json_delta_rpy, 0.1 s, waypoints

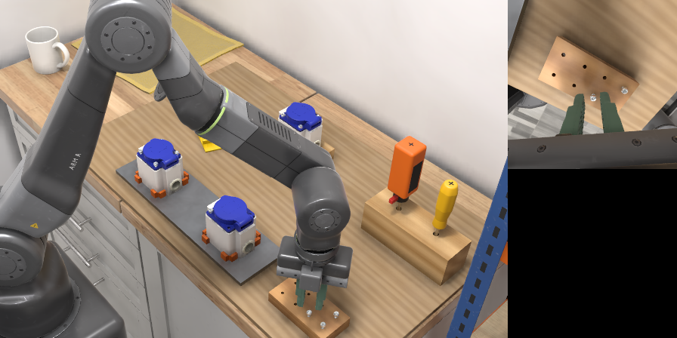R 403 -331 72, 0 0 -100, 59 -81 0, 19. Base. Camera -133 -793 991, 49 56 -67, 75 -66 1

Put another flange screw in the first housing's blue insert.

{"arm": {"position": {"x": 0.1, "y": -0.7, "z": -15.6}}, "base": {"forward": 0.0, "left": -0.2, "turn_left": 0.0}}
